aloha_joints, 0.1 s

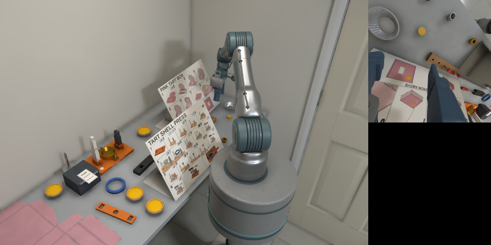R joints 71 56 72 9 65 -72, 273 -579 131, 6 26 -96, 5 96 26, 89. Torso joints 310. Base. Camera -8 939 1119, 24 -76 -60, -96 -30 0
[1.232, 0.973, 1.257, 0.163, 1.140, -1.254, 0.98, 0.310, 0.000, 0.000, 0.000]

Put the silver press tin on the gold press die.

[1.286, 1.082, 1.105, 0.141, 1.151, -1.195, 0.98, 0.310, 0.000, 0.000, 0.000]
